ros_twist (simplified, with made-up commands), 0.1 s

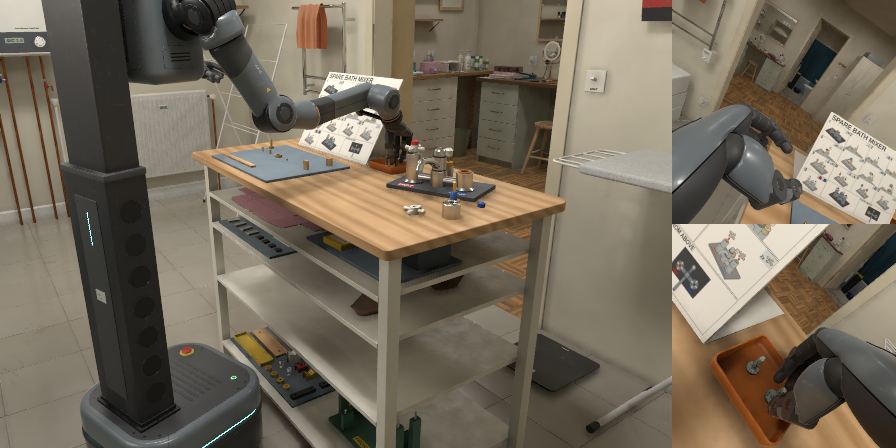R 643 -372 890, -1 0 -100, 100 8 -1, 19, tips 17 27 124, 25 62 125, 6 63 125, -13 41 63. L 587 358 1109, 19 -91 -38, -98 -21 0, 19, tips 17 -22 124, 26 -71 125, 6 -44 75, -13 -40 67. Base. Camera -808 -1314 1288, 73 60 -34, 63 -78 -1

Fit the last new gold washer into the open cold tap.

right_twist: {linear: {x: 0.001, y: 0.000, z: 0.053}, angular: {x: 0.00, y: 0.00, z: 0.00}}
right_gripper: {position: 0.044}
right_thumb: {thumb_x: 0.000, thumb_y: -0.013, thumb_z: 0.000}
right_index: {index_x: 0.000, index_y: 0.019, index_z: 0.000}
right_middle: {middle_x: 0.000, middle_y: 0.021, middle_z: 0.000}
right_ring: {ring_x: 0.000, ring_y: 0.000, ring_z: 0.000}
left_twist: {linear: {x: 0.000, y: 0.000, z: 0.000}, angular: {x: 0.00, y: 0.00, z: 0.00}}
left_gripper: {position: 0.019}
left_thumb: {thumb_x: 0.000, thumb_y: 0.000, thumb_z: 0.000}
left_index: {index_x: 0.000, index_y: 0.000, index_z: 0.000}
left_middle: {middle_x: 0.000, middle_y: 0.000, middle_z: 0.000}
left_ring: {ring_x: 0.000, ring_y: 0.000, ring_z: 0.000}
cmd_vel: {linear: {x: 0.000, y: 0.000}, angular: {z: 0.00}}
